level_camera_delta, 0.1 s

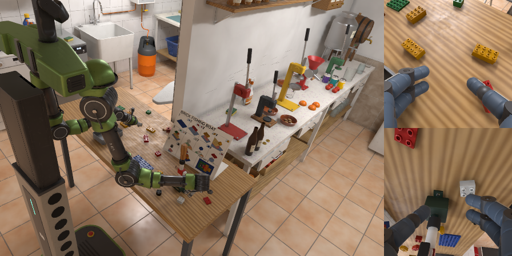R 138 1159 1058, -28 91 31, -54 12 -83, 47, tips 0 -33 145, 12 32 146, -12 32 146. L -265 1143 1587, 4 73 68, 99 7 -14, 51, tips 0 34 145, 12 -33 147, -12 -33 147. Base. Camera 1259, 7 58 81, 99 -12 0

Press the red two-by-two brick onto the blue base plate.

R468523485495494515501t500499500i500500500m500500500 L500500500500500500501t500500500i500500500m500500500
